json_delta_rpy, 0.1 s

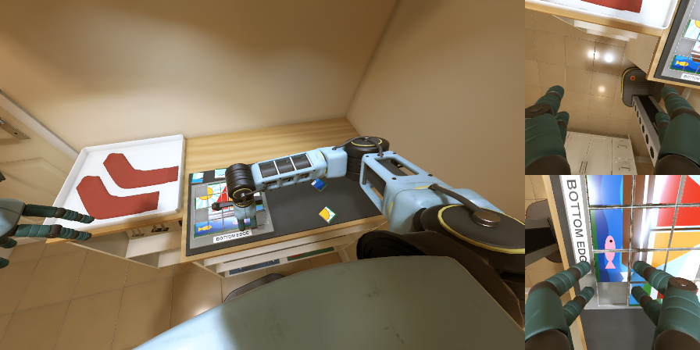R 353 -60 60, 0 0 -100, 98 -18 0, 50, tips 19 -34 131, 19 33 131, -19 33 131, -19 -32 131. L 362 332 282, 0 0 -100, 0 -100 0, 112, tips 19 66 131, 19 -66 131, -19 -66 131, -19 66 131. Base. Camera 121 -25 631, 54 -21 -82, -37 -93 0

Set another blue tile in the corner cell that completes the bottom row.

{"right": {"position": {"x": 2.3, "y": -22.7, "z": 2.4}, "rotation": {"roll": 0.0, "pitch": -0.1, "yaw": -3.8}, "grip": 0.52}}
